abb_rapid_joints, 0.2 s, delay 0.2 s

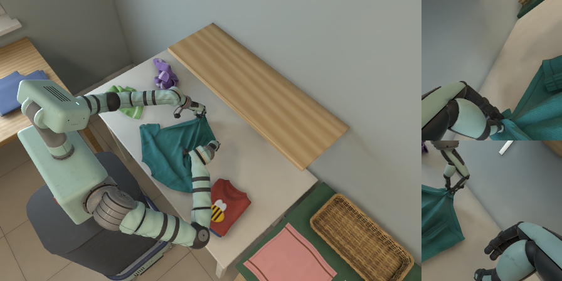R joints 37 48 -34 114 55 -79 64, 522 -169 117, 12 9 -99, 96 26 14, 24, tips 13 21 104, 18 58 105, 4 58 106. L joints 54 22 -39 68 57 -57 20, 632 48 57, 12 -9 -99, -81 57 -15, 0, tips 12 -32 105, 18 -41 105, 4 -40 105. Torso joints 253. Base. Camera 101 -643 1276, 34 39 -86, 76 -65 0
T_ROB_R: MoveAbsJ [37.4,47.8,-34.3,113.9,55.1,-79.2,63.5], vmax, fine, tool0;
T_ROB_R: g_MoveTo 24.3;
T_ROB_R: Set_thumb [12.7,20.6,104.3];
T_ROB_R: Set_index [17.5,57.5,105.4];
T_ROB_R: Set_middle [3.6,57.6,105.7];
T_ROB_L: MoveAbsJ [54.1,22.1,-38.6,68.3,57.3,-57.0,20.2], vmax, fine, tool0;
T_ROB_L: g_MoveTo 0.0;
T_ROB_L: Set_thumb [12.0,-31.7,104.8];
T_ROB_L: Set_index [18.3,-41.0,105.2];
T_ROB_L: Set_middle [4.2,-40.1,104.8];
Set_torso [252.7];
Set_base [0.0,0.0,0.0];

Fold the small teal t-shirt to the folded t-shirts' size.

T_ROB_R: Set_thumb [12.7,20.7,104.4];
T_ROB_R: Set_index [17.6,58.3,105.3];
T_ROB_R: Set_middle [3.6,57.6,105.9];
T_ROB_L: MoveAbsJ [53.3,22.1,-38.1,67.2,54.2,-54.6,21.2], vmax, fine, tool0;
T_ROB_L: Set_thumb [17.7,-69.1,82.0];
T_ROB_L: Set_index [14.5,-17.3,90.9];
T_ROB_L: Set_middle [4.2,-28.7,97.8];
Set_base [0.1,0.0,0.0];
